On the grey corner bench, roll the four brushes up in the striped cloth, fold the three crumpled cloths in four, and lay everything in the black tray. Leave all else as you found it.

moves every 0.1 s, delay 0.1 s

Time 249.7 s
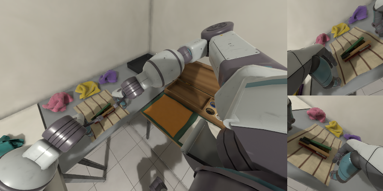C548 R461632343500600500430500571031t522532653i530583655m506584655e580541370 L422632301500600500570500429042t521473653i530411655m506410654e370603194 E455548

R502514496 L502514499t500499500i500501500m500499500e502503497
R503516496 L502516499t500495499i500504499m500501500
R503516496 L502516499t500499500i500501500
R503516496 L502517499t500499500i500501500m500501500
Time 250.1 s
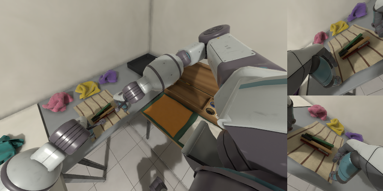C548 R462638342500600500430500571034t521531653i530585655m506585655e580544370 L423638301500600500570500429034t522468653i530416654m506412654e371605193 E455548

R503516496 L502516499t500494499i500504500m500502500
R502514496 L502514499t500501500i500499500
R502512497e497503501 L501512499
R501509498 L501509499
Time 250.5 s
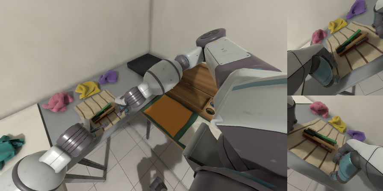C548 R463645340500600500430500571034t521531653i530585655m506585655e578547371 L424645300500600500570500429032t521468653i530416654m506415654e373608190 E455548

R501506498 L501506499
R501504499499501500500 L501503500
hold
hold
